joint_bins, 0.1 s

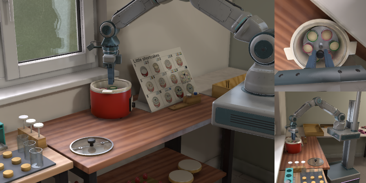R joints -1 54 13 72 -13 55 -11, 690 90 831, 0 0 -100, 46 -89 0, 20. Torso joints 483. Base. Camera -368 1485 1343, 53 -79 -31, -83 -55 -1

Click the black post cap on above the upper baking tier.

128 129 128 128 128 127 128 25 128 128 128 128
